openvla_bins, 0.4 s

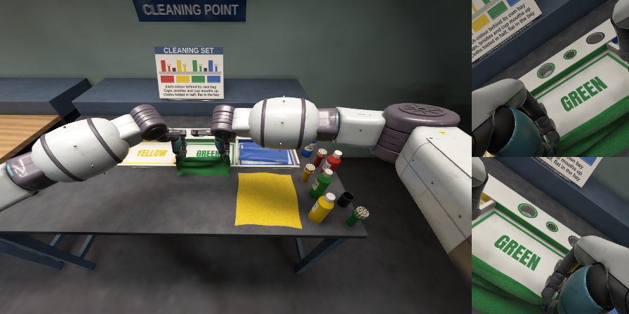R -54 -6 742, 0 77 63, 1 -63 77, 0, tips 22 52 151, 30 71 154, 6 69 153. L -242 -5 741, 1 78 63, 0 63 -78, 0, tips 22 -51 152, 30 -70 154, 6 -69 153. Base. Head 0 46. Camera 633, 0 -70 -72

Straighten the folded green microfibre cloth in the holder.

128 118 157 123 128 127 0 128 128 128 128 128 128 128 128 128 128 118 158 124 127 129 0 128 128 128 128 128 128 128 128 128 128 128 128 128 128
